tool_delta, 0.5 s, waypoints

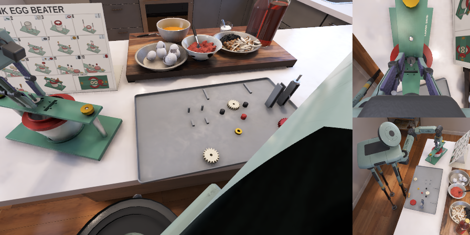R -375 270 297, 0 100 0, 23 0 97, 32. Base. Head -40 50. Camera 423, 0 77 64, 100 0 0

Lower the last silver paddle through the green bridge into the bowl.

R430528460500500495504 B500500500
